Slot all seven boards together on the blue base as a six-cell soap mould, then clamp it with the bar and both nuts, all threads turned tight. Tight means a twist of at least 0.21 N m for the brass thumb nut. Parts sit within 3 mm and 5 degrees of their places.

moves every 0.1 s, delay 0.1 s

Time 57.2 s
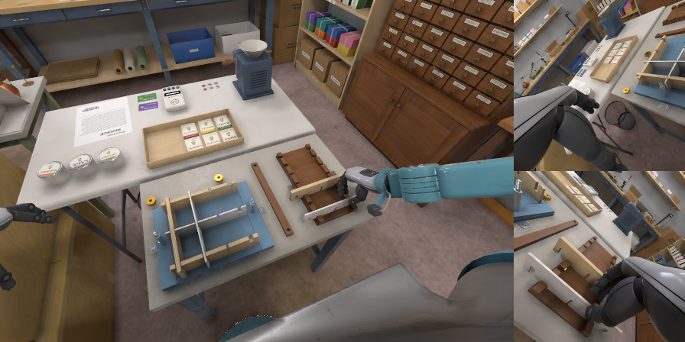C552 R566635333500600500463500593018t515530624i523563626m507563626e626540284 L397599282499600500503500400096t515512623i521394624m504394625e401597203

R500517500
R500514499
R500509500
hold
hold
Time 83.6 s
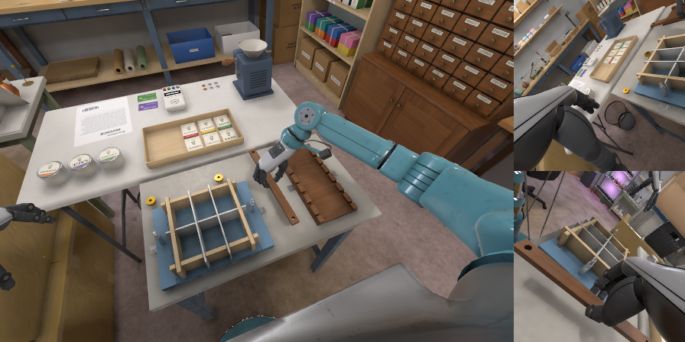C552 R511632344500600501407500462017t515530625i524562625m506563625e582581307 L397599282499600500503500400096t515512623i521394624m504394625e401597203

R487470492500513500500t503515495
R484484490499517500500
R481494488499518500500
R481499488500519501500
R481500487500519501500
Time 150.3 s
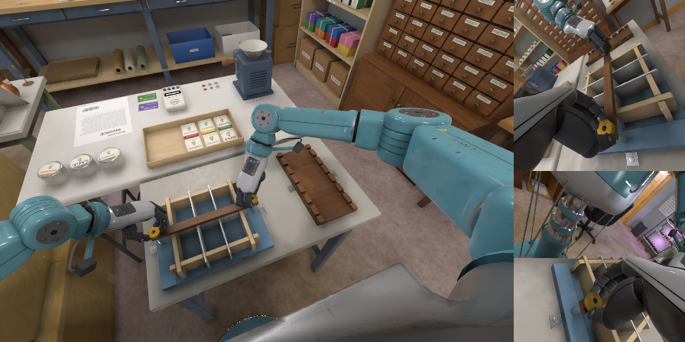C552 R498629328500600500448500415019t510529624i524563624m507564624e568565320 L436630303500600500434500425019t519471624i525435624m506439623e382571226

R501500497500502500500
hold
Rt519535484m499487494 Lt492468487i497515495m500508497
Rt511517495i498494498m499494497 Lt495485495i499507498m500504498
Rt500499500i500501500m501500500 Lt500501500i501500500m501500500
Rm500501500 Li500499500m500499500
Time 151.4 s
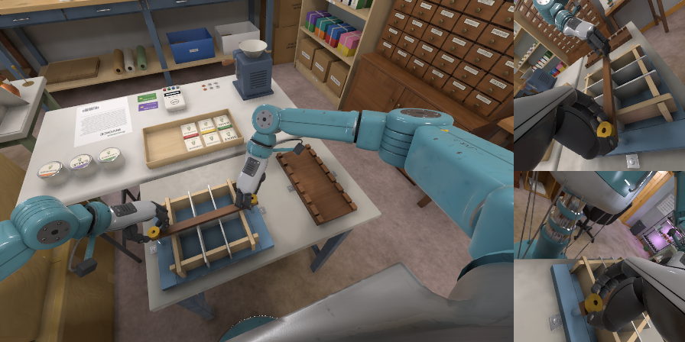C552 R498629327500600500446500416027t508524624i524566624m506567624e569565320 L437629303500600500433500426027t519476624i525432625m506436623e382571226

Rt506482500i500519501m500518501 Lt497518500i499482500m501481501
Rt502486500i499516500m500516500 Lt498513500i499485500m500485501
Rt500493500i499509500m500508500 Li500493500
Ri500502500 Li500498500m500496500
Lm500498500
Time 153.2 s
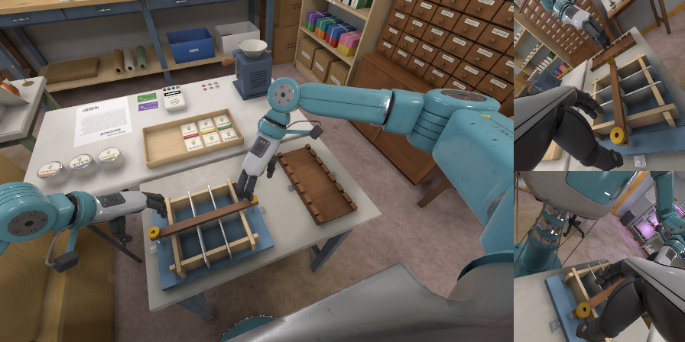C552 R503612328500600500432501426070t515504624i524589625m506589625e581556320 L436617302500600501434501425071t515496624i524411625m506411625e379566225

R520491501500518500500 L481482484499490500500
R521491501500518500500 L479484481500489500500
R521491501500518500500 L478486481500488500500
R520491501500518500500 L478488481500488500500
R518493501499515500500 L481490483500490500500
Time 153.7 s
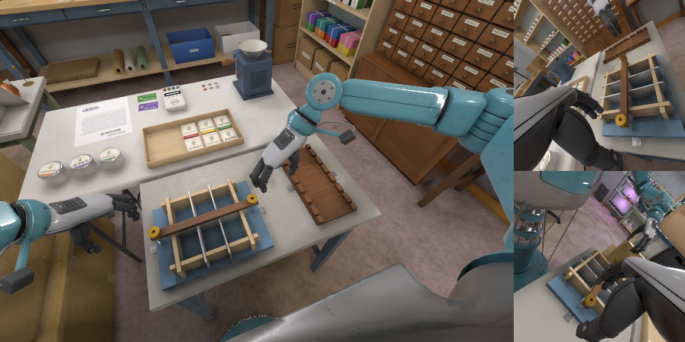C552 R514607329500600501412501453070t515504624i524589625m506589625e598552313 L426608294500600501449501414071t515496624i524411625m506411625e374558213

R515494501500512500500 L485491486500492500500
R509496501500508500500 L490494491499494500500
hold
L499500500
R500500500500500500500
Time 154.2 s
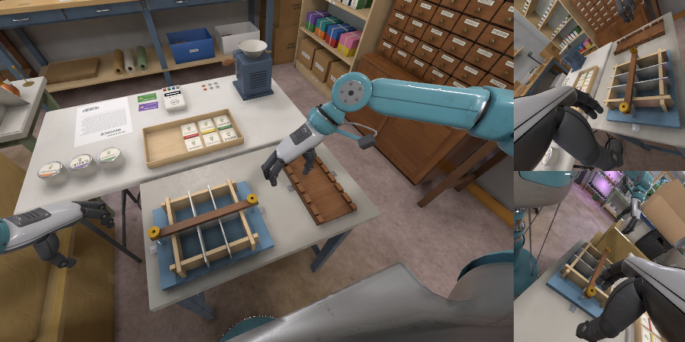C552 R520604329500600500404500470070t515504624i524589625m506589625e606549308 L419604287500600500461500408071t515496624i524411625m506411625e372552203

hold
hold
hold
hold
hold
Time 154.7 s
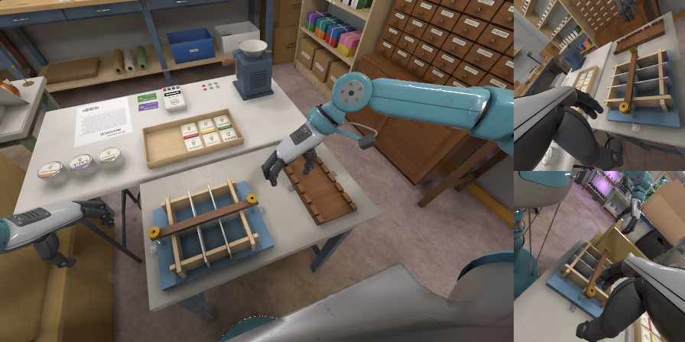C552 R521604329500600500404500470070t515504624i524589625m506589625e606549308 L419604288500600500461500408071t515496624i524411625m506411625e372552203

hold
hold
hold
hold
hold
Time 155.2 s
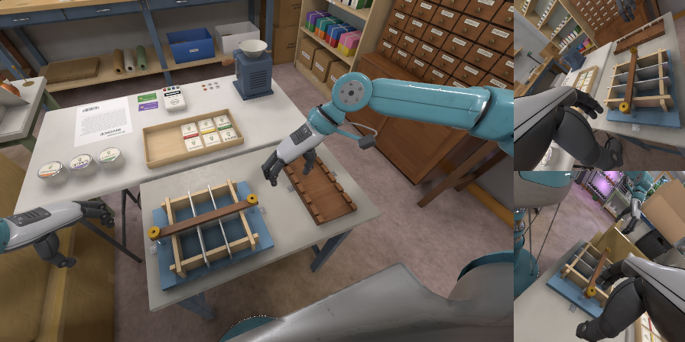C552 R521604329500600500404500470070t515504624i524589625m506589625e606549308 L419604288500600500461500408071t515496624i524411625m506411625e372552203

done
